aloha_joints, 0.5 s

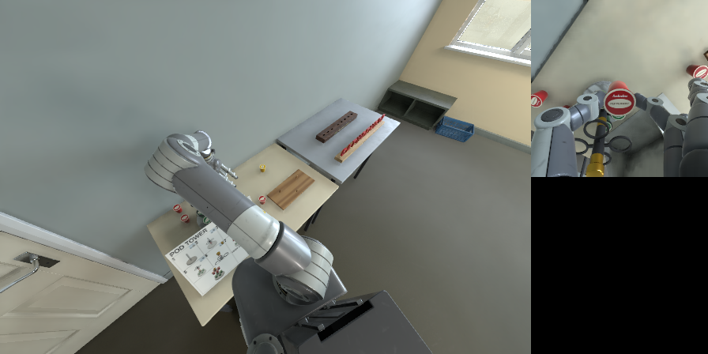R joints -39 59 -41 84 23 64 90, 671 128 1030, -2 -5 -100, -49 -87 5, 35, tips 0 -30 175, 30 104 172, 0 28 177, -30 106 172. Torso joints 956. Base. Camera 9 126 1819, 57 -26 -78, -41 -91 0
[-0.683, 1.033, -0.716, 1.462, 0.404, 1.115, 1.568, 0.23, 0.000, -0.030, 0.175, 0.030, 0.104, 0.172, 0.000, 0.028, 0.177, -0.030, 0.106, 0.172, 0.956, 0.000, 0.000, 0.000]

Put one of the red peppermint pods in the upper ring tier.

[-0.859, 0.941, -0.747, 1.560, 0.369, 1.137, 1.680, 0.13, 0.000, -0.021, 0.173, 0.030, 0.101, 0.173, 0.000, 0.013, 0.174, -0.030, 0.099, 0.174, 0.956, 0.000, 0.000, 0.000]
